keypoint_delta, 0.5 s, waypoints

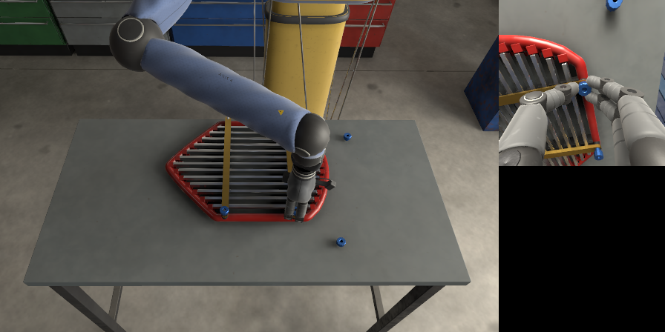R 145 963 551, 0 100 -1, -26 -1 -97, 11, tips 0 -16 176, 15 17 177, -15 17 177. Base. Camera 1881, 1 81 59, 100 -1 0

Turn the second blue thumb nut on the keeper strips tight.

R499498499501499508501499495t500496500i500503500m500504500 B500500500
